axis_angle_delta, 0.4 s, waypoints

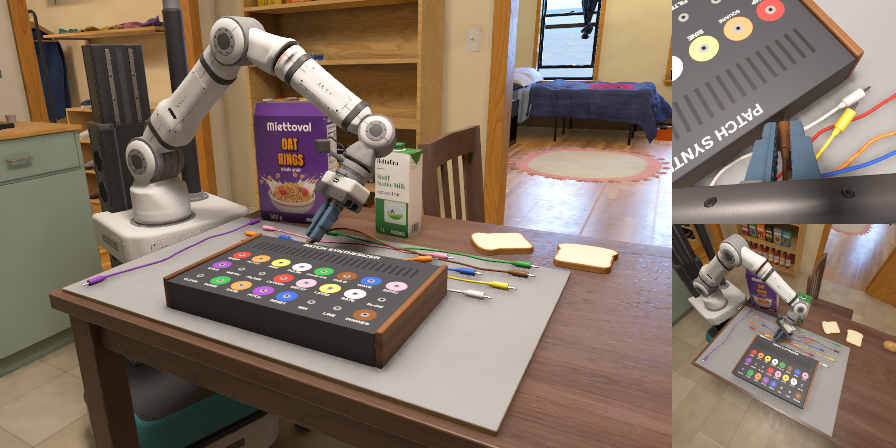R 612 81 70, -13 -63 -77, -98 20 1, 10. Base. Camera 1381 -497 392, -74 61 -30, 64 77 -3

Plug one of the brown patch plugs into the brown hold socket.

position: 1.1 -0.4 5.2; rotation: -0.55 -0.69 0.47 0.3; gripper: 0.0
base: 0.0 0.0 0.0
